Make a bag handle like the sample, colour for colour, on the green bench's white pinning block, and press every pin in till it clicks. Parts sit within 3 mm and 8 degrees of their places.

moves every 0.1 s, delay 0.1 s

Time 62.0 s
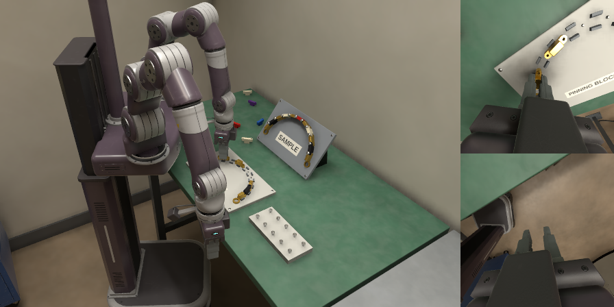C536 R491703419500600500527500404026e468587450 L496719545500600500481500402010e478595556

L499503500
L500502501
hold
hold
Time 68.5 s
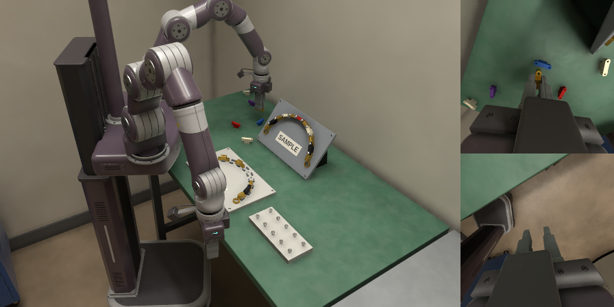C536 R491703419500600500527500404026e468587450 L529708616501600500446501416010e489597602

L459500450500514501500
L474500440500515501500
L487500436499515501500
L497499434498514501500
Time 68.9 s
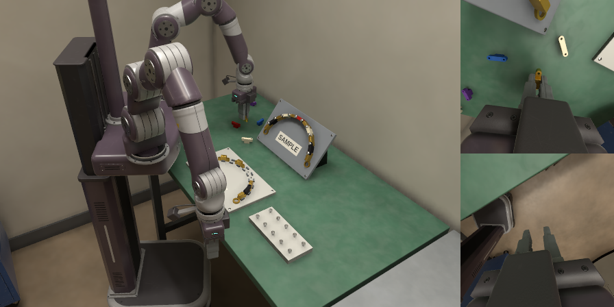C536 R491703419500600500527500404026e468588450 L515708594500600501429501430010e481589591

L502499433498514501500
L504500433498514500500
L504500433498514500500
L504499433499514500500
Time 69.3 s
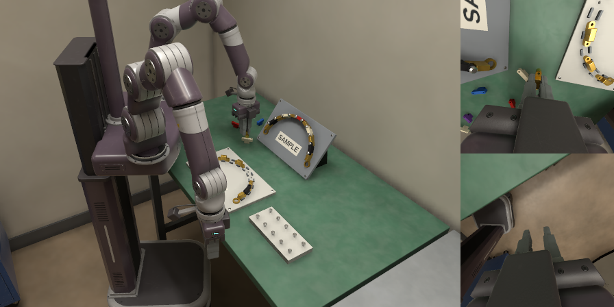C536 R491703419500600500527500404026e468587450 L516708561500600501414500449010e482590570

L505499433499514500500
L505501435498514500500
L504503438498512500500
L503510450498508500500
